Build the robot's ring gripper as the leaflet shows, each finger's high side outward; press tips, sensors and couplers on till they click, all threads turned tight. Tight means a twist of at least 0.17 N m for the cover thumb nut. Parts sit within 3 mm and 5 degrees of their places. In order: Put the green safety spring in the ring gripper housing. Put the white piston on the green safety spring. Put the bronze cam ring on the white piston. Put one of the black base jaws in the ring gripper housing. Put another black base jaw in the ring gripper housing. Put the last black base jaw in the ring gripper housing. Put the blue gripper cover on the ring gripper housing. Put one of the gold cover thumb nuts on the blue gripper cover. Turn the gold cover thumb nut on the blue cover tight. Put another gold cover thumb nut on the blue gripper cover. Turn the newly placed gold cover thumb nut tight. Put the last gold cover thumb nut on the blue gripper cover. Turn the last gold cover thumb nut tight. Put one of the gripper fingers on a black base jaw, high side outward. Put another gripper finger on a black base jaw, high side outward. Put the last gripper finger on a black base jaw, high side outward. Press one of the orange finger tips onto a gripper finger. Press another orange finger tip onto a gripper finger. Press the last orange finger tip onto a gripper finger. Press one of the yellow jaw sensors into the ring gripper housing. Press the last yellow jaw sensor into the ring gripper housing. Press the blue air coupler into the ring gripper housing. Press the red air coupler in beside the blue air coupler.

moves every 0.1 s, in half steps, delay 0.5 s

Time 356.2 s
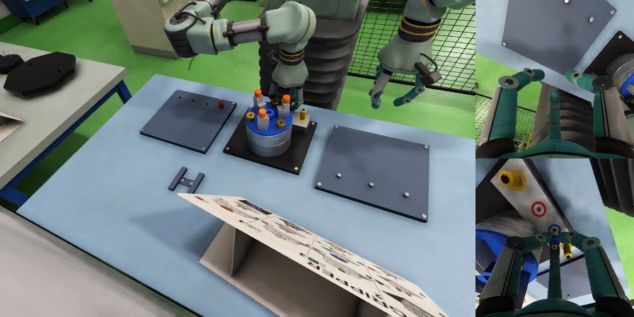C553 R521626393500600500600500503012t500486645i512507645m488507645e454575413 L572600364500600500417500444040t500528647i524486647m476486647e641554367

R496496502
R496498504
hold
hold
R498498502
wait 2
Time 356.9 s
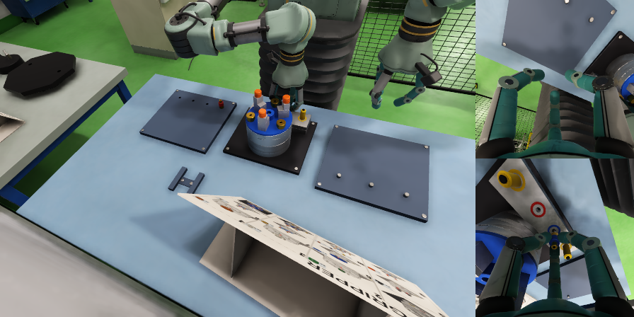C553 R521626393500600500600500503012t500485645i512507645m488507645e454575413 L572600364500600500417500444040t500528647i524486647m476486647e641554367

R498500502t500515492i483489489m517490489
R498504504t500516491i482488488m518489488
R498508504500506500500m519489488
R500510504500512500500
R500508502500520500500
R500508502500524500500
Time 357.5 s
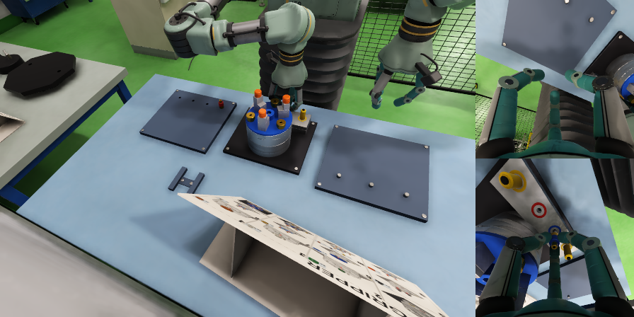C553 R520626393500600500600500503012t500486645i512507645m488507645e454575413 L572600364500600500417500444040t500528647i524486647m476486647e641554367

R500510502500526500500
R500512502500524500500
R498516504500518500500
R498518504
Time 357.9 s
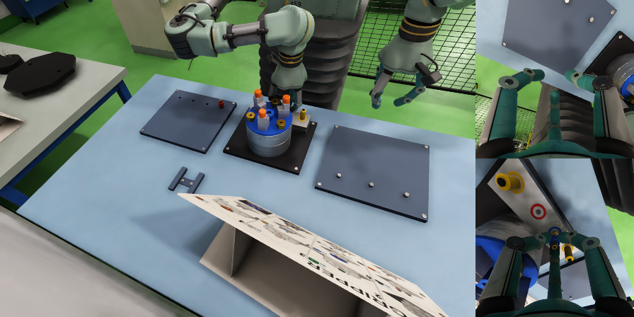C553 R520628394500600500600500497011t500486645i512507645m488507645e454576413 L572600364500600500417500444040t500528647i524486647m476486647e641554367

R498522504
R498522504
R498522504t500518490i479487485m521486485
Rt500520488i477485483m523485482
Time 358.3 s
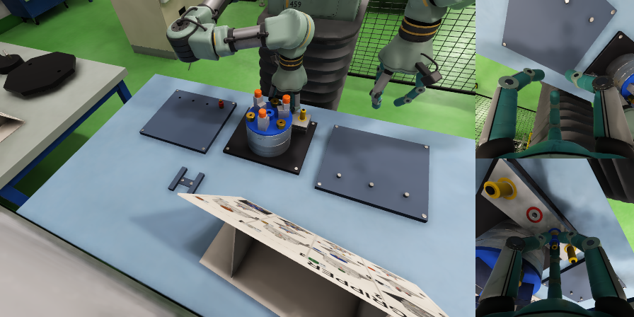C553 R521630393500600500599500486011t500486645i512507645m488507645e454579414 L572600364500600500417500444040t500528647i524486647m476486647e641554367

R498510504t500522487i473484479m527484480
R498502504
R498496504
R498490504m526484480
